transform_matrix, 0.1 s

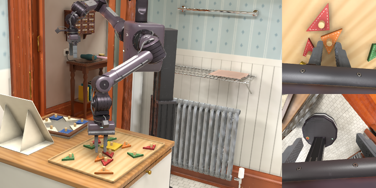R 423 -160 338, -4 3 -100, 10 -99 -4, 110. L 379 615 53, 0 0 -100, 100 -7 0, 24. Base. Camera 631 2052 682, -27 -93 -25, -96 27 5
right matrix: 0.994 0.102 -0.036 0.423 0.103 -0.994 0.034 -0.160 -0.032 -0.037 -0.999 0.338; gripper: 0.110
left matrix: 0.066 0.998 0.002 0.379 0.998 -0.066 -0.001 0.615 -0.001 0.002 -1.000 0.053; gripper: 0.024
base: 0.000 0.000 0.000

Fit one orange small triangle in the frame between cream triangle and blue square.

right matrix: 0.994 0.102 -0.036 0.423 0.103 -0.994 0.035 -0.160 -0.032 -0.039 -0.999 0.338
left matrix: 0.066 0.998 0.001 0.379 0.998 -0.066 -0.001 0.615 -0.001 0.001 -1.000 0.051
